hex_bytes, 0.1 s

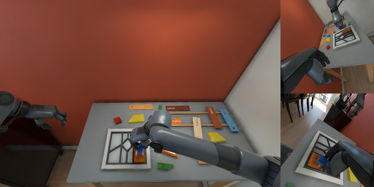R 3 611 264, 15 99 -4, -96 16 21, 18, tips 16 29 123, 25 64 125, 6 64 124, -13 42 56. L -397 530 331, 1 100 0, -88 1 -47, 37, tips 17 -20 124, 26 -74 125, 6 -74 125, -13 -40 67. Base. Camera 682, 0 70 71, 100 0 0

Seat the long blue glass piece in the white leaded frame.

84F8B383480B7F6738F7C8008008008008008008008008008008008008008008008008008009CA800800800800800800800800800800800800800800800
